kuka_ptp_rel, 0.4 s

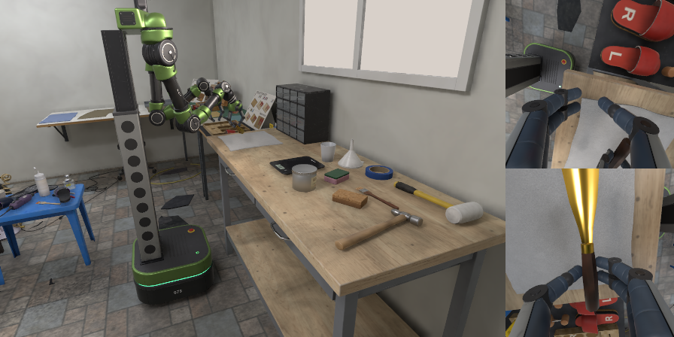R joints -39 14 106 -25 -88 -146, 497 57 92, 0 -1 -100, -100 4 0, 16, tips 0 -18 145, 12 15 146, -12 16 147. L joints -9 -12 140 -12 -89 -166, 401 196 111, -1 0 -100, 99 16 -1, 24, tips 0 21 145, 12 -20 146, -12 -20 146. Torso joints 688. Base. Camera -2 -1805 547, 28 89 -36, 95 -32 -3

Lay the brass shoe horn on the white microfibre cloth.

R: PTP_REL {A1 2.78, A2 -2.91, A3 -4.64, A4 1.88, A5 8.77, A6 -0.40}
R: GRIP(1.2)
L: PTP_REL {A1 -6.61, A2 -0.08, A3 -5.05, A4 -2.04, A5 4.61, A6 4.18}
L: GRIP(25.8)
